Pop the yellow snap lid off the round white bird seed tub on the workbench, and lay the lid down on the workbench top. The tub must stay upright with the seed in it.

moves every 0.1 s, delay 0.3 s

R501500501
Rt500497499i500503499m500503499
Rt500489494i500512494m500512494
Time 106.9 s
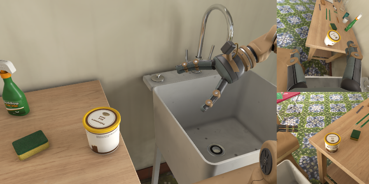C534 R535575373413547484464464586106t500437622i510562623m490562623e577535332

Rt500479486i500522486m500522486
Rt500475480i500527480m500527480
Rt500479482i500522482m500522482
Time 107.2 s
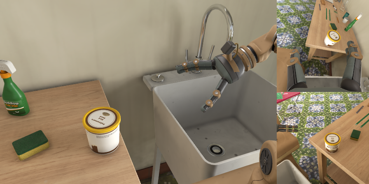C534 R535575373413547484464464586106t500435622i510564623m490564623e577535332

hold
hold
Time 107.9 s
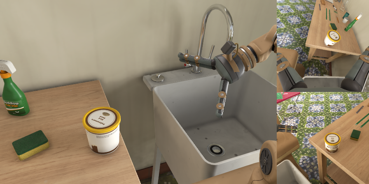C534 R535575373413547484464464586106t500407600i510593601m490593601e577535332

R470531516491507506500
R467534516491507507500
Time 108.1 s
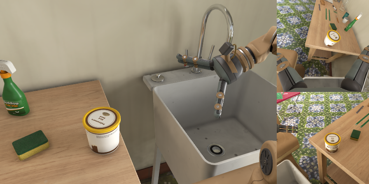C534 R533577374412546484466465587106t500407600i510590604m490590604e577535333

R466534516491508507500t500495495i500500499m500500499
R466534515491508506500t500487487i500497502m500497502
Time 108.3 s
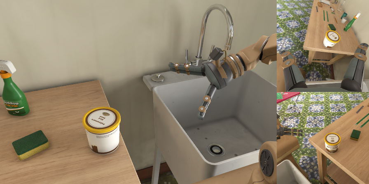C534 R529580376411542484469468590106t500416609i510584611m490584611e577536338

R467535514491507506500t500504503
R467536513491508506500
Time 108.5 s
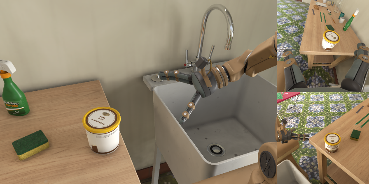C534 R520589380407535486476474594106t500420612i510580612m490580612e575537346

R468536511491508506500t500510508
R470534508492507506500
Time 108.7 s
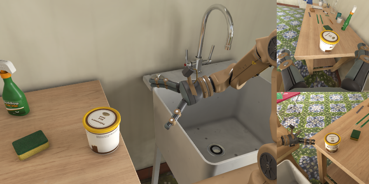C534 R512596383405529489483480597106t500416608i510580612m490580612e572541354

R474530506493507505500
R480525504494506504500
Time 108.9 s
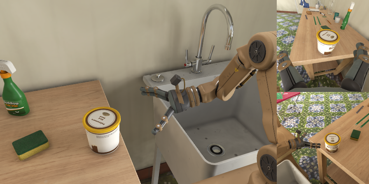C534 R504604386403524492489487598106t500418610i510577614m490577614e567546362

R486519502495505503500
R493510501
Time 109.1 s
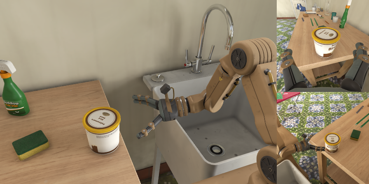C534 R497612388402519495494493600106t500422613i510577614m490577614e562553368

hold
R500500501500500501500
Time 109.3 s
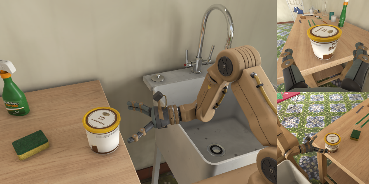C534 R492617389401516499498498600106t500423613i510577614m490577614e557559372

hold
R501499500500500500500
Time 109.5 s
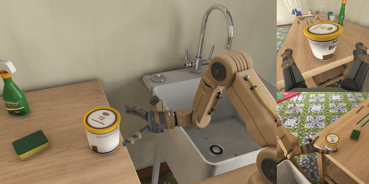C534 R490620389401514500500500600106t500423613i510577614m490577614e555562372

hold
hold
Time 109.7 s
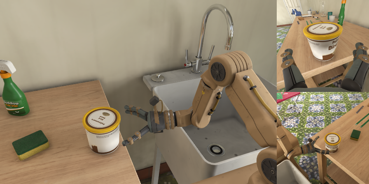C534 R490620389401514500500500600106t500423613i510577614m490577614e555562373

R501500501
hold
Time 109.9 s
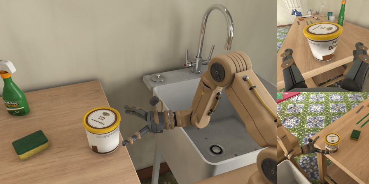C534 R490620389401514500500500600106t500423613i510577614m490577614e555562373

hold
R501499502
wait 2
